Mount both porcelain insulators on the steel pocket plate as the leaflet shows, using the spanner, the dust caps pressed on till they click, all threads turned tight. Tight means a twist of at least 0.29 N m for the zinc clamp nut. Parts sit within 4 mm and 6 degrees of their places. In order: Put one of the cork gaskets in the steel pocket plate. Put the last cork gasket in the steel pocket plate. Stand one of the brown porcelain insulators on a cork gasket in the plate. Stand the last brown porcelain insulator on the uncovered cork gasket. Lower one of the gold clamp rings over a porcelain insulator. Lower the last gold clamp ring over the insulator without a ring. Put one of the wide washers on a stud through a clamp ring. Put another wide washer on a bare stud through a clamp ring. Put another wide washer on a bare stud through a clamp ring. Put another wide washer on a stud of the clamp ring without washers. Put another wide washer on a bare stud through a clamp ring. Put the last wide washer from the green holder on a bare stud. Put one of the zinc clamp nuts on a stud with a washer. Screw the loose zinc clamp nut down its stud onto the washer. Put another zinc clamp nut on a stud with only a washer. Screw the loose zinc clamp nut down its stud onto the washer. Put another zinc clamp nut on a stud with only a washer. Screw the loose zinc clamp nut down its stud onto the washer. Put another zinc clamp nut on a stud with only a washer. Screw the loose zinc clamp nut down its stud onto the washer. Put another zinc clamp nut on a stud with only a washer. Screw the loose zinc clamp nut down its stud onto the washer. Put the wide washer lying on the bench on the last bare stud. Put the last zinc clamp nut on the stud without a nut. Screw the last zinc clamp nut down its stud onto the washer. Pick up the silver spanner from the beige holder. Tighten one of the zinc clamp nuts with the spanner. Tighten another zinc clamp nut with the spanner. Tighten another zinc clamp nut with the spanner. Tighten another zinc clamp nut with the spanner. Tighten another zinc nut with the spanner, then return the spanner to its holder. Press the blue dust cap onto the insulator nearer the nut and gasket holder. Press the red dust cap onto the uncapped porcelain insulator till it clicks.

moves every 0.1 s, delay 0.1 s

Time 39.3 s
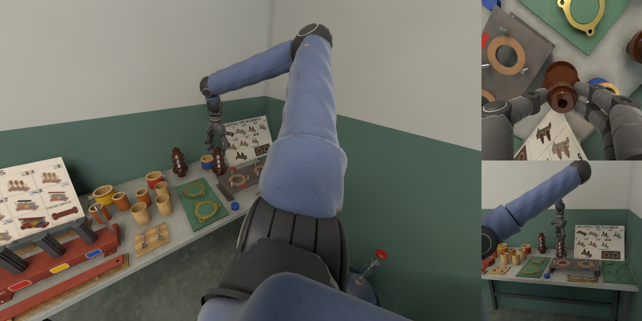C533 R468614456500600500410500543036t500469676i515528678m485527678e556492397 E432532

R528457496
R539462495e523483481
R548474496i500477492m500478492e527487480
R553487497e529492481
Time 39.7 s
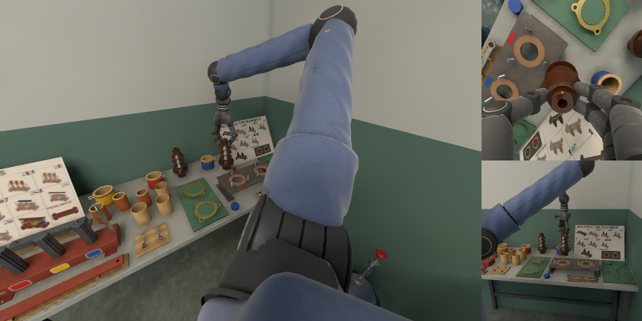C533 R487599455499600500410499543036t500469676i515528678m485527678e569484388 E432532

R554494496e528494481
R554495496e528494480
R554495495e526494480
R554495495e523494479
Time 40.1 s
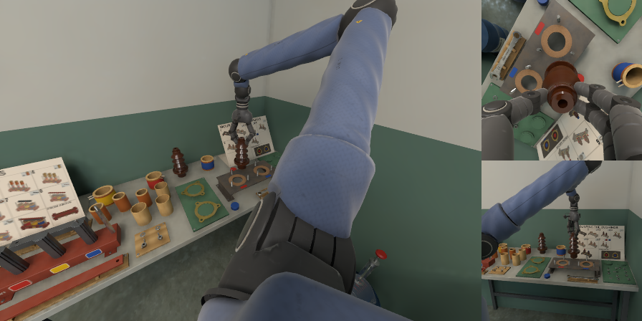C533 R511600454499600500410499543036t500469676i515528678m485527678e583482377 E432532

R554495495e521494479
R551495496e519495481
R539496496e513496487
R525497497e506498493
